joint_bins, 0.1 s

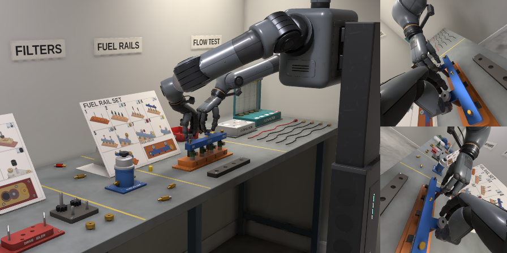R joints 52 54 -75 106 70 -37 -7, 527 -52 123, 0 -1 -100, 35 94 -1, 29, tips 17 24 124, 26 70 125, 6 69 125, -13 40 67. L joints 44 51 -60 101 86 -51 -39, 528 81 125, 0 1 -100, -11 99 1, 29, tips 17 -24 124, 26 -69 125, 6 -69 125, -13 -40 66. Torso joints 827. Base. Camera -551 1517 544, 59 -78 -21, -80 -60 0

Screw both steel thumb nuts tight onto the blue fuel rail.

132 121 133 113 161 111 76 79 128 128 128 128 128 128 128 128 128 128 128 128 116 128 131 138 88 132 178 78 128 128 128 128 128 128 128 128 128 128 128 128 128 128 128 128
